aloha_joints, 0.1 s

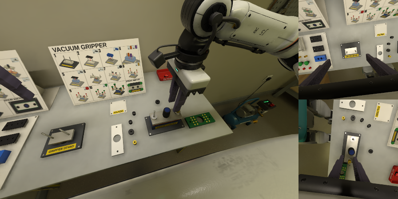R joints 96 45 -76 126 -75 103 -7, 334 -163 990, 0 0 -100, 100 -1 0, 34. L joints 126 63 -99 103 112 -109 43, 401 330 1083, 0 0 -100, 0 -100 0, 128. Torso joints 324. Base. Head -14 51. Camera 144 -19 1287, 61 -15 -78, -24 -97 0
[2.200, 1.096, -1.729, 1.801, 1.949, -1.895, 0.744, 1.00, 1.681, 0.792, -1.318, 2.201, -1.309, 1.794, -0.117, 0.26, 0.324, 0.000, 0.000, 0.000, -0.247, 0.890]

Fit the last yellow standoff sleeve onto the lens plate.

[2.201, 1.097, -1.729, 1.801, 1.950, -1.895, 0.744, 1.00, 1.695, 0.616, -1.329, 2.186, -1.302, 1.768, 0.044, 0.26, 0.324, 0.000, 0.000, 0.000, -0.247, 0.887]
